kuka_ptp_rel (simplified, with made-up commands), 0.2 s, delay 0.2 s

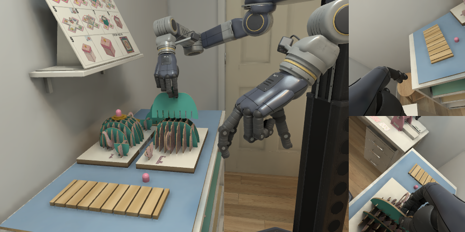R joints 43 76 -77 95 89 -80 -18, 459 -112 218, -12 -14 -98, 36 92 -17, 0, tips 16 38 125, 21 53 123, 5 51 121, -10 41 66, -22 39 60. L joints 93 94 -95 111 85 -47 12, 434 360 223, 0 -1 -100, -99 17 0, 96, tips 15 12 123, 24 -105 125, 6 -106 126, -10 -40 66, -21 -39 60. Torso joints 691. Base. Camera 682 743 436, -23 -92 -32, -96 26 -6

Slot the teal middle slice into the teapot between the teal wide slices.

R: PTP_REL {A1 -0.21, A2 -0.53, A3 -0.74, A4 -0.35, A5 -0.71, A6 0.12, A7 0.41}
